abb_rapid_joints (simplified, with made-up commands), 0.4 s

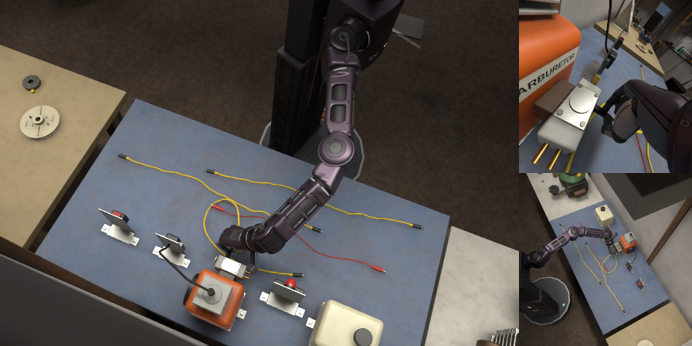R joints 84 46 113 49 -138 -57 90, 183 -722 52, 3 -16 -99, -96 -27 1, 0, tips 7 32 90, 15 47 93, 6 38 53, -8 36 47, -18 35 43. Torso joints 634. Base. Camera 418 -891 1197, -27 32 -91, 74 67 2
MoveAbsJ [83.7,46.4,112.7,48.8,-137.8,-57.1,89.6], v10, fine, tool0;
g_MoveTo 0.0;
Set_thumb [7.5,32.1,89.8];
Set_index [15.2,47.1,93.0];
Set_middle [5.7,38.1,52.6];
Set_ring [-8.4,35.8,47.4];
Set_little [-18.1,35.0,43.0];
Set_torso [634.1];
Set_base [0.0,0.0,0.0];

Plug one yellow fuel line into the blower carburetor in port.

MoveAbsJ [84.2,45.3,112.7,50.7,-137.4,-55.8,88.6], v20, fine, tool0;
Set_thumb [16.0,44.5,82.3];
Set_index [19.1,31.2,82.9];
Set_ring [-8.5,35.9,47.7];
Set_little [-17.7,35.0,43.0];
Set_base [0.0,-0.1,0.0];
